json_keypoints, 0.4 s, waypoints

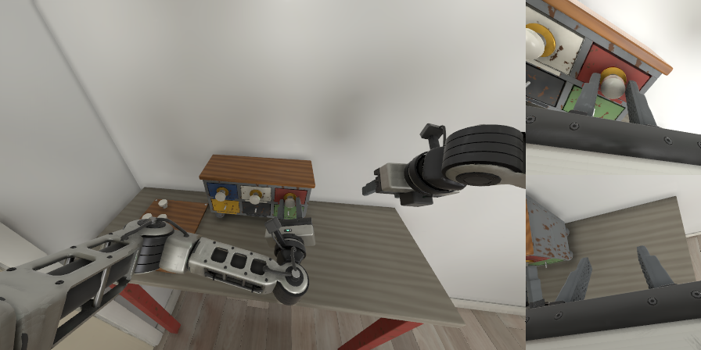R 472 -216 236, 56 2 -83, 5 -100 0, 62. L 483 -7 147, 100 4 0, 4 -96 29, 36. Base. Camera 125 14 526, 78 12 -62, 16 -99 0
{"right": {"points": [403.8, -218.8, 334.7, 469.7, -174.7, 235.6, 473.5, -257.1, 235.8]}, "left": {"points": [363.0, -11.8, 147.5, 483.9, -33.8, 155.5, 481.9, 19.4, 139.4]}, "base": [0.0, 0.0, 0.000]}

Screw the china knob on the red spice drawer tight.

{"right": {"points": [403.9, -218.7, 334.8, 469.7, -174.7, 235.7, 473.5, -257.1, 235.9]}, "left": {"points": [363.4, -11.6, 146.7, 483.5, -15.2, 173.5, 483.0, 1.6, 120.5]}}
